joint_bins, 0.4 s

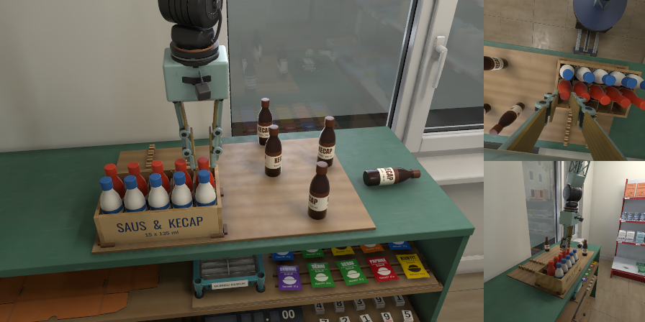R joints 21 41 119 11 15 -32, 684 -236 167, 10 1 -99, 0 100 1, 32. Torso joints 225. Base. Camera -77 -256 647, 83 -7 -55, -10 -99 -2

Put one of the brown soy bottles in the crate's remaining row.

134 118 106 109 163 141 62 128 128 128 128
